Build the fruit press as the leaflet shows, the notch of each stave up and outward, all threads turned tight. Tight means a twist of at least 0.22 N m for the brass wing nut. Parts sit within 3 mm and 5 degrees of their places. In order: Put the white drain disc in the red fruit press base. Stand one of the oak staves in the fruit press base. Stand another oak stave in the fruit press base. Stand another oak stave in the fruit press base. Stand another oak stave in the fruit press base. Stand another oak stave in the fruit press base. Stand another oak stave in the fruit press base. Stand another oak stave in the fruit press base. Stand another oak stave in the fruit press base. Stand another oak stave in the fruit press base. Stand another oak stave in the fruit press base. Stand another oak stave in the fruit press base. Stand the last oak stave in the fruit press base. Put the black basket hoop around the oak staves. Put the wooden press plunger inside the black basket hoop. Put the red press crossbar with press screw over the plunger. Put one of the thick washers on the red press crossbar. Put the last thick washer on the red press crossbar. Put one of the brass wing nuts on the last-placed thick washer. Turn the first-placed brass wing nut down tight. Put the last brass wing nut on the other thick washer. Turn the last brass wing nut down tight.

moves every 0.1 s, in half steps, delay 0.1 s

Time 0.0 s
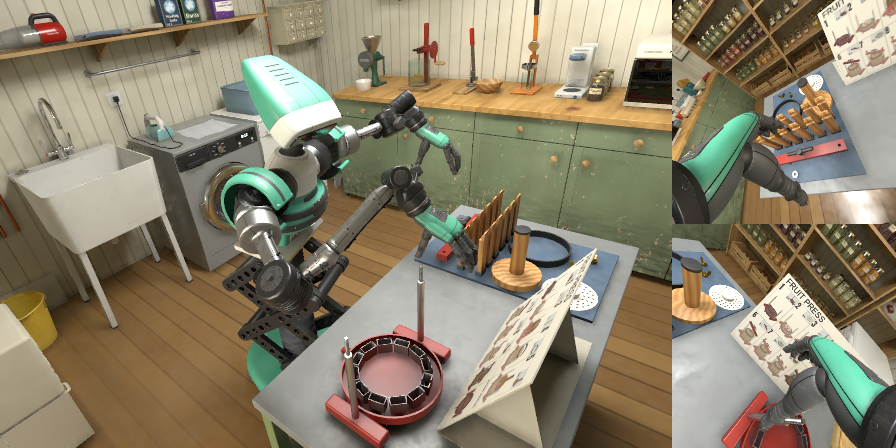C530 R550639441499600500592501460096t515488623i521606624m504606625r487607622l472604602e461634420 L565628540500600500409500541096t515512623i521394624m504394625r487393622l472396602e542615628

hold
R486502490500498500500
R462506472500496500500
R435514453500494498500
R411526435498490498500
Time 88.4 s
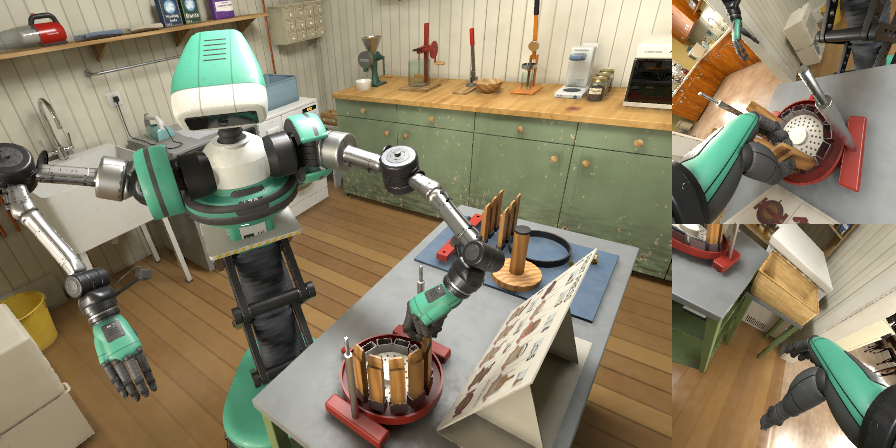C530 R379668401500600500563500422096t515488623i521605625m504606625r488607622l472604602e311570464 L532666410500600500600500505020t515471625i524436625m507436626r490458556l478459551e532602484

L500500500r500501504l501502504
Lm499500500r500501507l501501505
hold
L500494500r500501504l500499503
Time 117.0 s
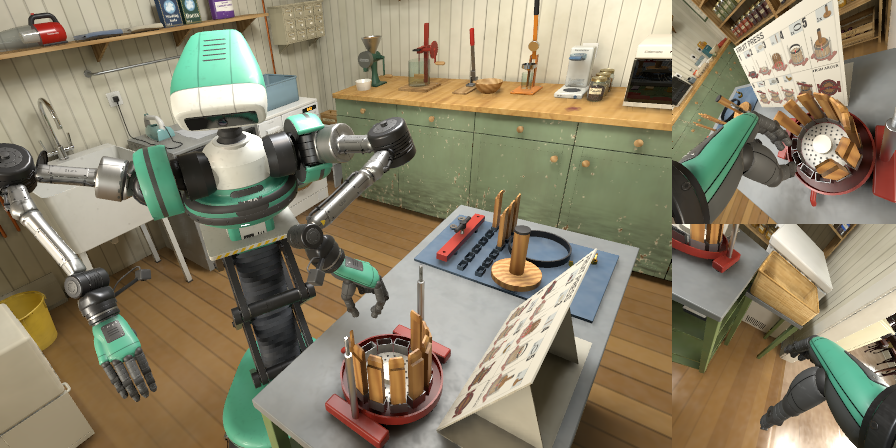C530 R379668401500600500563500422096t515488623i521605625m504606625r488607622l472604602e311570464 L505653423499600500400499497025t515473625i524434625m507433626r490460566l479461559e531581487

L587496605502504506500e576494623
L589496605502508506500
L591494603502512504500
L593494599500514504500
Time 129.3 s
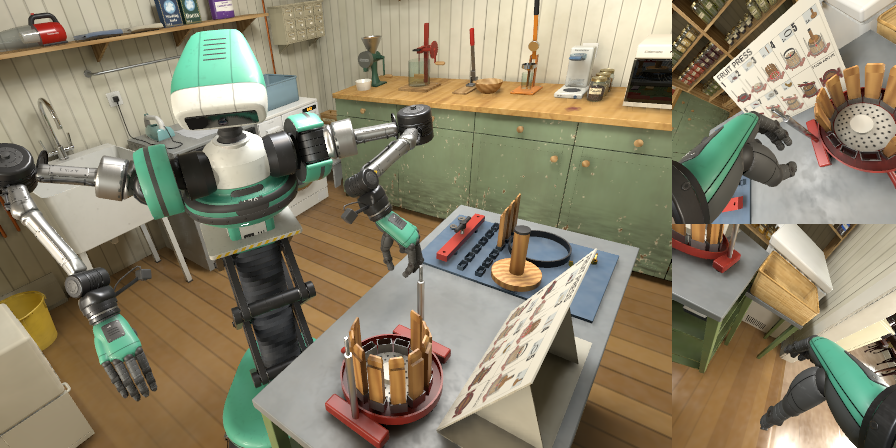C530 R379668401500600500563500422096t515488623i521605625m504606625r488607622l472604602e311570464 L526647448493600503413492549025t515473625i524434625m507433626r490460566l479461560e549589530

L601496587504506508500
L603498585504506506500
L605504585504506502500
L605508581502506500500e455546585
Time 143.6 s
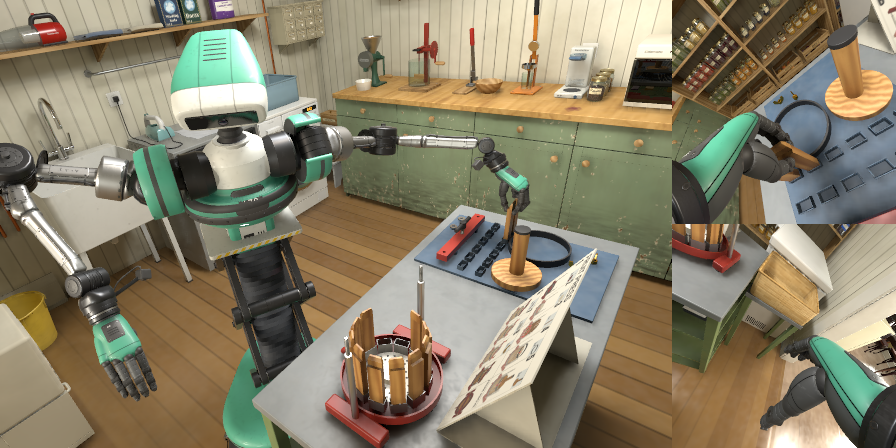C530 R379668401500600500563500422096t515488623i521605625m504606625r488607622l472604602e311570464 L627668538501600500424500565013t515468625i524440626m506440625r490460566l479461559e530615579

L500496500t501489498i499506499m500501499r500500498l500500499
L500474500t501484496i499508498m500503498r500500497l501500497
L496452498m500505498
L484452486500502500500i498508497m500506498r500500497l501499497
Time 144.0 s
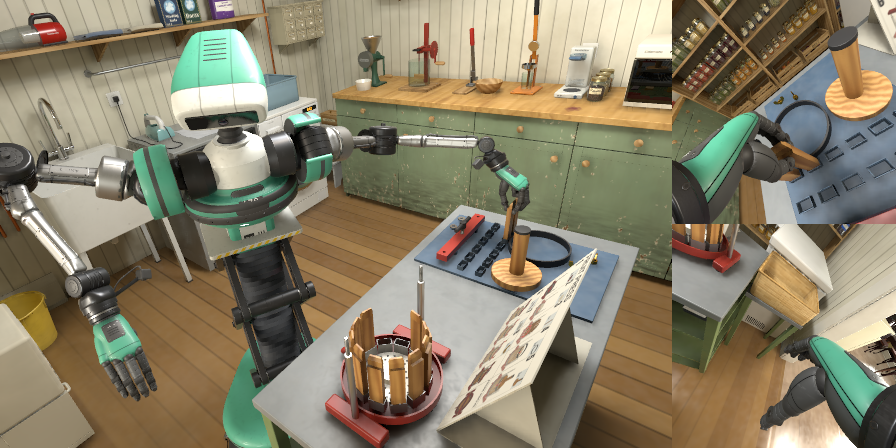C530 R380668401500600500563500422096t515488623i521605625m504606625r488607622l472604602e311570464 L627666538500600500424500565010t515465624i524441626m506440625r490460564l479461558e530614579

L470464472500504500500r500500497
L445470451500508502500r500500497l500500498e478508520
L423472433500512502500r500500497l500500498e468512526
L409470421500514500500e472508524
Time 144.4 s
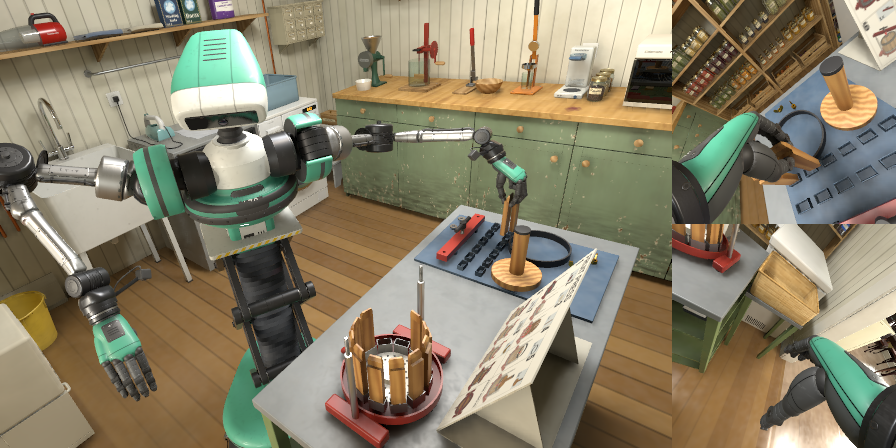C530 R379668401500600500563500422096t515488623i521605625m504606625r488607622l472604602e311570464 L620658533500600500426500568009t515465624i523441626m507440625r490460561l479460555e527614583

L405470417500516502500t502487496r500499497l500499498e476502520
L403468415500520502500e486498512
L403468413500522502500e494496506
L403468413500522502500r499499499l500499499e500500500
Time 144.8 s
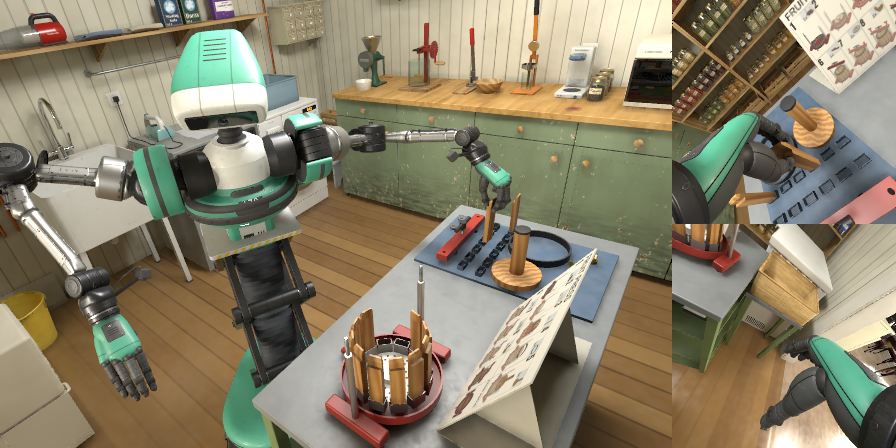C530 R379668401500600500563500422096t515488623i521605625m504606625r488607622l472604602e311570464 L600651515501600501435500576009t515465624i523441626m507440625r491459557l479459552e521615587

L403468413500522502500e506498496
L403466413500522502500e514490492
L403464415500522504500r500498499e522488486
L403462415500524502500e532486474
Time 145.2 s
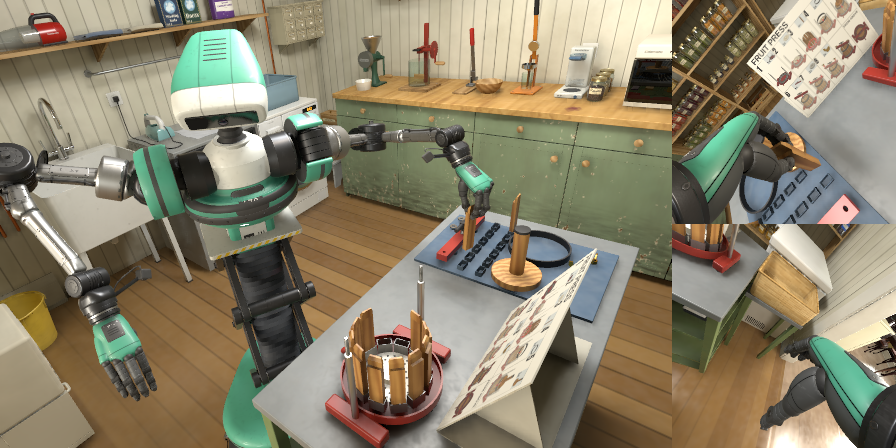C530 R379668401500600500563500422096t515488623i521605625m504606625r488607622l472604602e311570464 L577644495500600501449499586009t515465624i523441626m507440625r490458557l478458551e524613586

L403462415500524502500e536482472
L405468413500522502500e544480459
L405474411500522500500e547474453
L407484409498522500500e549466443
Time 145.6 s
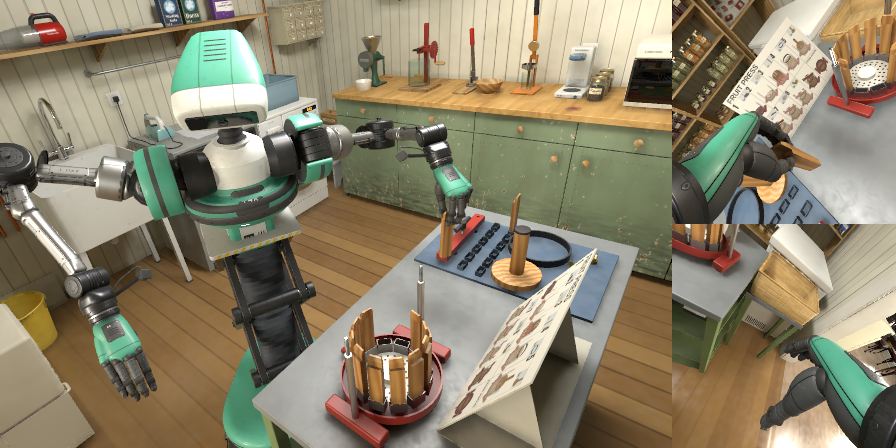C530 R379668401500600500563500422096t515488623i521605625m504606625r488607622l472604602e311570464 L556637477500600502464498593009t515465624i523441626m507440625r490457556l478458551e533608578

L407494407498522500500e549464437
L409504405498520500500e551460423
L413510403498520500500
L413522403498518502500
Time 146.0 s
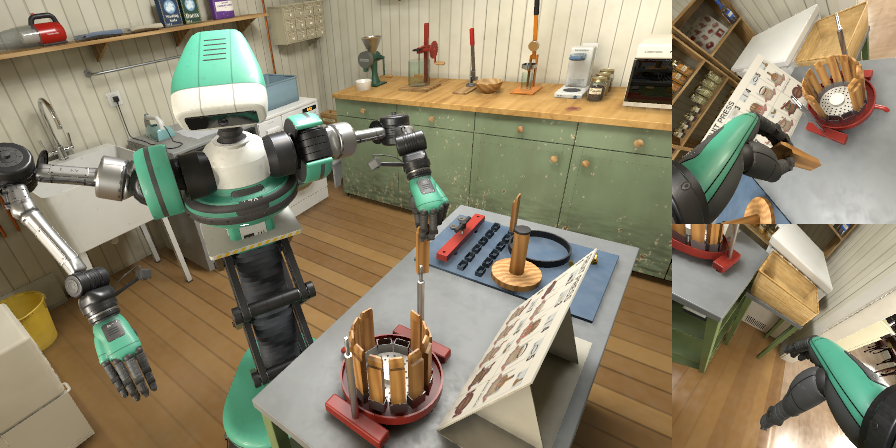C530 R379668401500600500563500422096t515488623i521605625m504606625r488607622l472604602e311570464 L539636460501600501478499597009t515465624i523441626m507440625r490457556l478458551e541602566

L417526401498516500500
L419534403498514500500e527462386
L423540409498514500500e515466386
L441546431e505480408
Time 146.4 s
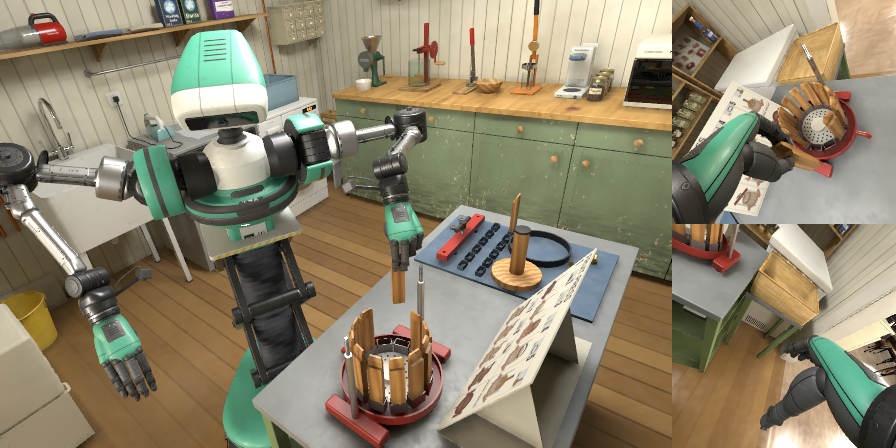C530 R380668401500600500563500422096t515488623i521605625m504606625r488607622l472604602e311570464 L518643437500600501492499600009t515465624i523441626m507440625r490457556l478458551e549591537

L461552452e501496438
L484546476496500500500e500504468
L498536492
L504522500t503487496m499506497
